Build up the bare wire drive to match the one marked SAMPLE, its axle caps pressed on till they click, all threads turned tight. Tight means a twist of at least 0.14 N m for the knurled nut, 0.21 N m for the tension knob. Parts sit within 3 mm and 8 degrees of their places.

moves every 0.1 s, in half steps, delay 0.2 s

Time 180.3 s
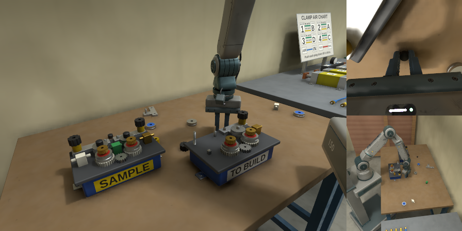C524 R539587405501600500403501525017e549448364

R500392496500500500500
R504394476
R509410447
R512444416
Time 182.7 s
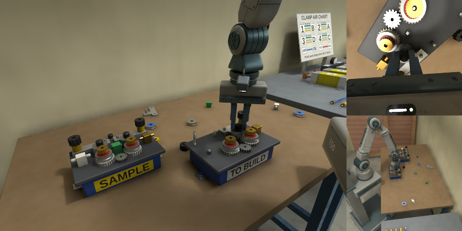C524 R543566374500600501403500525017e560429339

R503496499
R503494499
hold
hold
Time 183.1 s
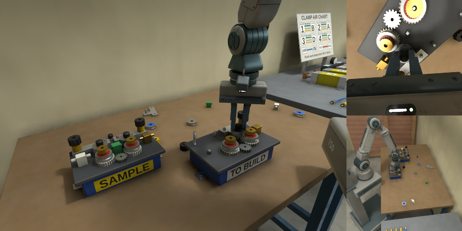C524 R543566374500600501403500525017e560429338

R503494499500500500510
R501494498500500500505
R500496500
hold
hold
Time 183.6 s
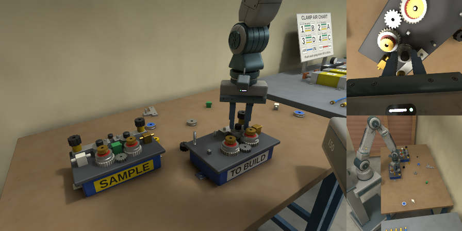C524 R543566374500600501403500525022e561428338

hold
R499470502
R492444508
R472444530503494499500
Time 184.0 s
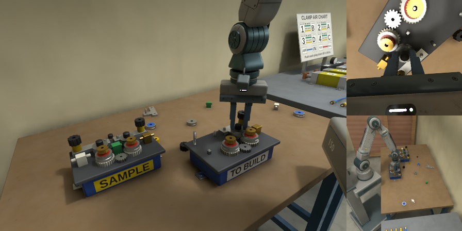C524 R543566374500600501403500525022e562427337

R452468558505488498500e477510493
R433494580508486497500e449528513
R430508583509484499515
R430516583509484499500
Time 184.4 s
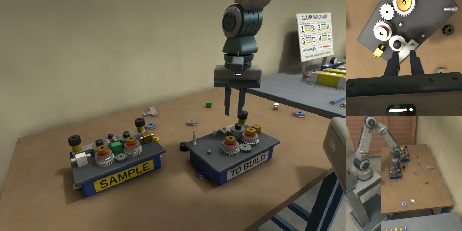C524 R536556382501600503402500520022e560428334

R429518585509484499500
R427520584509484499500
R428520583509484499500
R430518583508484501500
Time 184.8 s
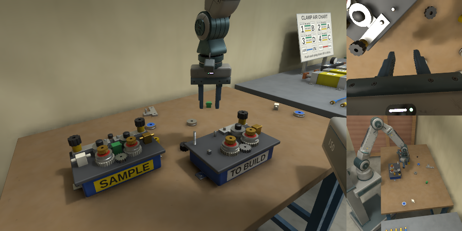C524 R522559399501600509400500509037e548437342

R428518583510484502500
R429518585510486502500
R430518583510484502500
R430518583510484502500
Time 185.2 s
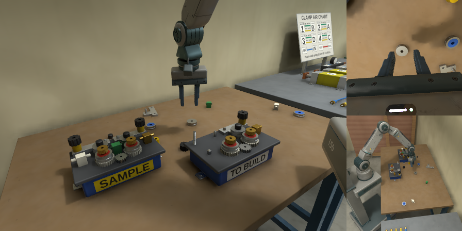C524 R508563416500599515400500498037e540449351

R430518583510484502500
R427518584510484502500
R427520584508484501500
R430520583507484503500
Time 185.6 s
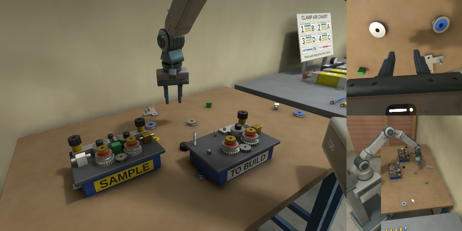C524 R494566433498598521401501487037e534463360

R430520583509484504500
R433522582509486504500
R438526574507486503500
R457530549506490502500
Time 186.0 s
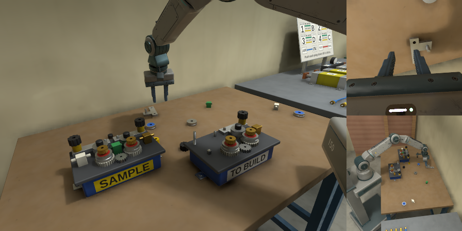C524 R480570450494596526403501476037e531483372

R479530524
R493518506
hold
hold
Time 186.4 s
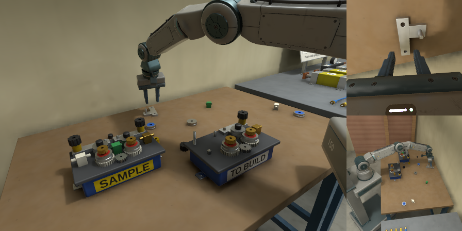C524 R472576459492596528404501471037e531497377

R500500500
R500504500
R500518500
R498534499
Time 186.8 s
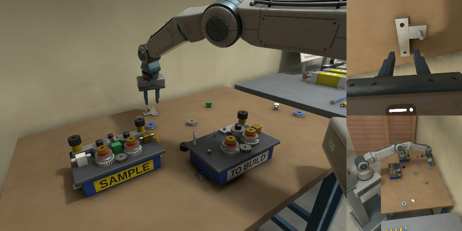C524 R472577459492596528404501471037e531497377

R497542501
R499538502501500503500
R502526501
R502512501
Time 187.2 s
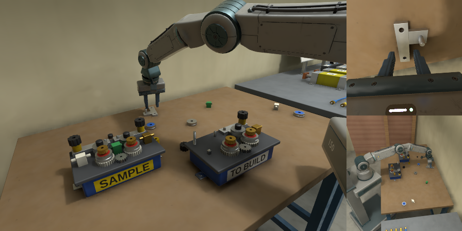C524 R472583459492596528404501471037e531502378

R498504499
hold
hold
R501500498500500500463
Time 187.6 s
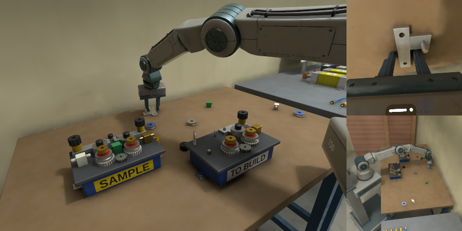C524 R472586459491595529404500471037e531503378

hold
hold
hold
hold
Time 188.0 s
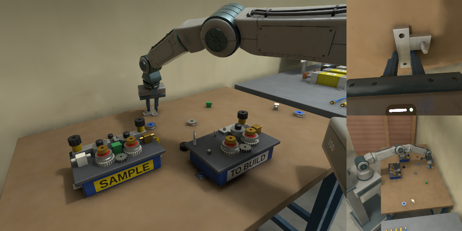C524 R472586459491595529404500471023e531503378

hold
R506476492500494500500
R511454479500488500500
R523446455500474500500
R536462430501460498500
R544470412501450498500
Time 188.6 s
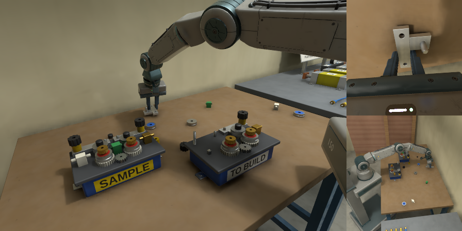C524 R473580456489595528406500465023e531489375

R552470398498444499500
R556470393498440499500
R557470392498438499500
R555472391499436497500
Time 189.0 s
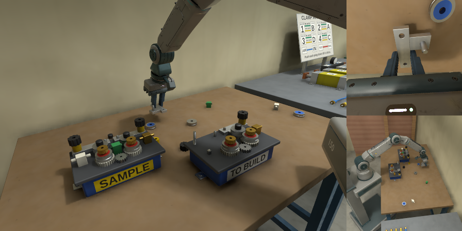C524 R482574438480595523424500434023e540463369

R557472392498438499500
R557472392498438499500
R559472392498438499500
R557472392498438499500
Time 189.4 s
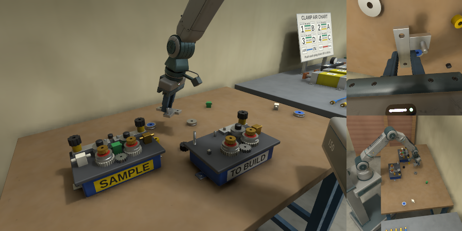C524 R493568416472595513460501409023e556446368

R556472393498438499500
R556470393499438497500
R557472392499438497500
R555474395498440499500
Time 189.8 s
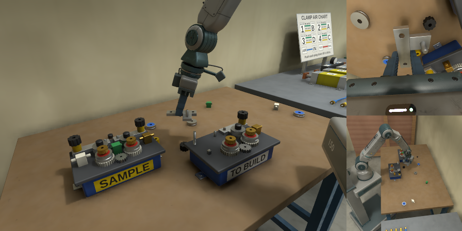C524 R504562394470595501502502400023e571436366

R552478403498442499500
R540488426496454498500
R524504454496472498500
R510512481498488499500
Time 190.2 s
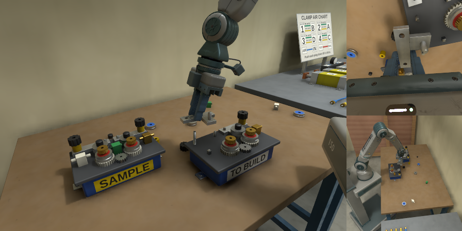C524 R515557371473596488545502411023e581430363

hold
R501502498
hold
hold
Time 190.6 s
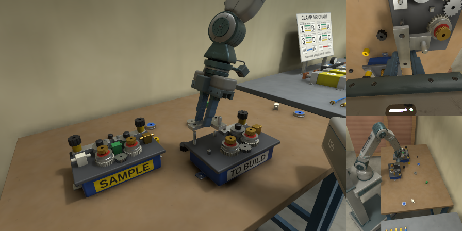C524 R516559369474596486550501414023e581431364

R500508500
R501518498498500499500
R501526498
R500528500
